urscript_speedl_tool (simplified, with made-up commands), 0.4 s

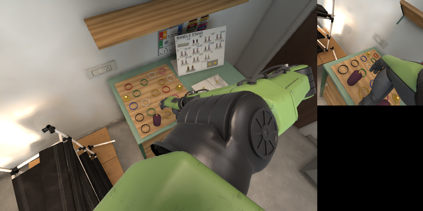R 61 692 368, 0 100 1, -76 -1 65, 86, tips 15 -4 124, 21 96 125, 4 98 125, -12 98 122. Base. Head -51 59. Camera 900, 0 86 51, 100 0 0

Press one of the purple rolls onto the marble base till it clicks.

speedl(in_tool([0.019, 0.058, -0.012, -0.09, -0.03, 0.57]), a=5)
rq_move(94)
set_thumb([0.000, 0.041, 0.001])
set_index([0.000, -0.020, 0.001])
set_middle([0.000, -0.011, 0.000])
set_ring([0.000, -0.005, 0.000])
set_base([0.000, 0.000, 0.000])
set_head([0.00, 0.00])
